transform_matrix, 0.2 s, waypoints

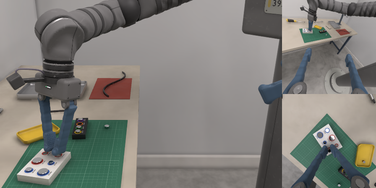R 687 -234 44, 17 4 -98, 22 -98 0, 10. L 397 109 223, 14 -85 -51, -97 -21 9, 124. Camera 947 347 409, -62 -69 -37, -75 67 0
right matrix: 0.960 0.219 0.173 0.687 0.215 -0.976 0.039 -0.234 0.177 0.000 -0.984 0.044; gripper: 0.010
left matrix: 0.185 -0.973 0.136 0.397 -0.483 -0.211 -0.850 0.109 0.856 0.091 -0.509 0.223; gripper: 0.124

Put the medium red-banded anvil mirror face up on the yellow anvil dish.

right matrix: 0.960 0.219 0.173 0.686 0.215 -0.976 0.039 -0.244 0.177 0.000 -0.984 0.052; gripper: 0.009
